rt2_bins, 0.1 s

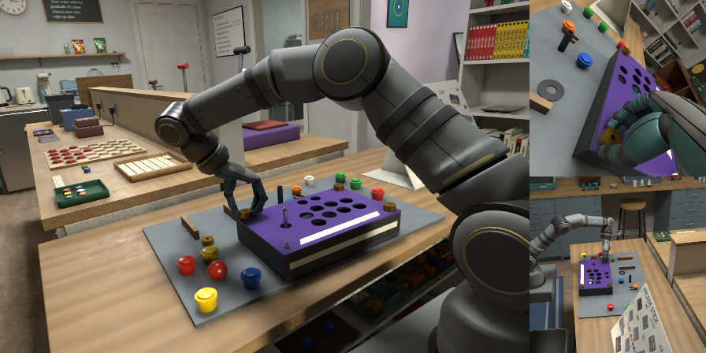R 504 104 80, 0 0 -100, -30 -95 0, 20, tips 12 23 105, 20 55 105, 5 55 105. Base. Camera -64 377 358, 83 -47 -31, -51 -86 -6

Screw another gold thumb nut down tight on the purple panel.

0 128 128 128 128 128 127 187 128 127 128 128 128 128 128 128 128 128 128 128
